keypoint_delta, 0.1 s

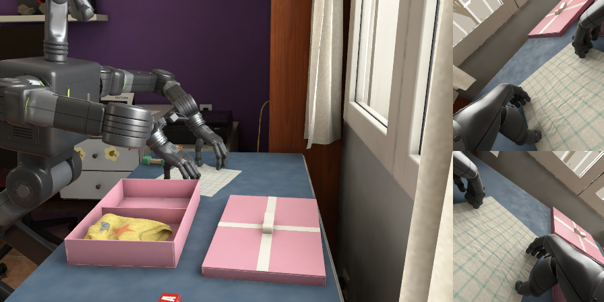R -142 440 1179, 2 100 5, 97 -1 -26, 62, tips 15 7 124, 21 82 125, 4 86 125, -12 86 122, -28 83 109. L -66 440 1366, -1 100 -5, -87 1 49, 63, tips 15 -7 124, 21 -85 126, 4 -85 125, -13 -86 122, -27 -83 111. Base. Camera 469, 0 28 96, 100 1 0

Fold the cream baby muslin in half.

R500503500510499497489500502t500506500i500495500m500496500r500495500l500495500 L500504500506498497492500505t500496500i500504500m500505500r500505500l499496499 B500500500
